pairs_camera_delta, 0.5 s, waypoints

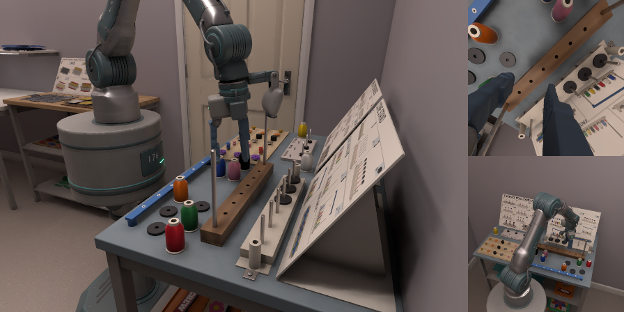R 19 -2 688, 13 92 38, 98 -17 7, 53. Base. Camera 395, 1 -93 -37

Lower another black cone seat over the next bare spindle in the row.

position x=-75 y=+65 z=+26 rotation rx=+0.4 ry=+0.1 rz=+0.2 | base forward=+0 left=+0 turn_left=+0.0
